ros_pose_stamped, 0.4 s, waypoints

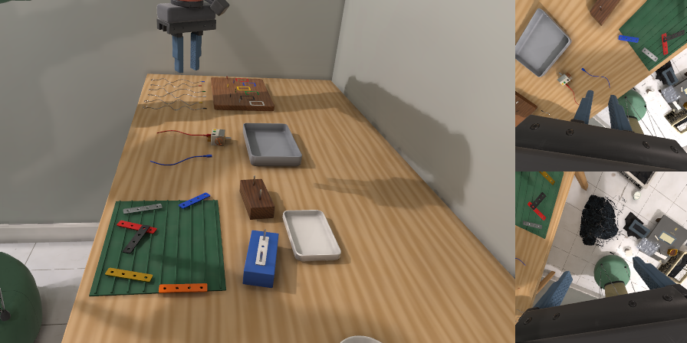R 642 18 267, 0 0 -100, 0 -100 0, 110. L 695 459 252, -3 2 -100, -12 -99 -1, 28. Camera 1376 -110 498, -55 68 -49, 74 66 8
right_pose: {position: {x: 0.6420, y: 0.0179, z: 0.2673}, orientation: {x: 1.000, y: 0.001, z: -0.002, w: 0.001}}
right_gripper: {position: 0.1100}
left_pose: {position: {x: 0.6951, y: 0.4593, z: 0.2523}, orientation: {x: -0.998, y: 0.059, z: 0.017, w: 0.007}}
left_gripper: {position: 0.0284}

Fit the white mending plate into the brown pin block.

right_pose: {position: {x: 0.6416, y: 0.0176, z: 0.2676}, orientation: {x: 1.000, y: 0.000, z: -0.001, w: 0.001}}
left_pose: {position: {x: 0.8251, y: 0.4119, z: 0.2038}, orientation: {x: -0.975, y: 0.214, z: 0.055, w: 0.030}}
left_gripper: {position: 0.0289}
